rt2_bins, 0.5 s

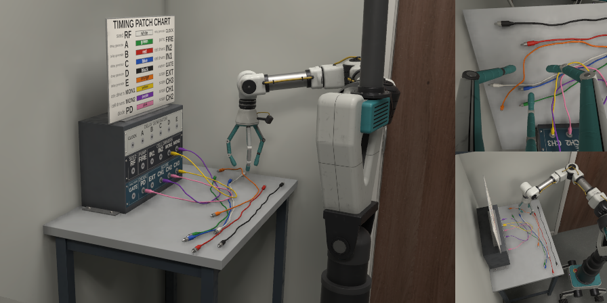R 546 -456 81, -1 0 -100, 38 92 0, 73, tips 0 -43 200, 36 21 199, -37 22 200. Base. Camera -415 1269 656, 50 -83 -26, -85 -52 2

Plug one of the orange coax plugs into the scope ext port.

0 200 101 123 91 143 151 187 128 139 102 118 123 102 137 122 102 128 128 128
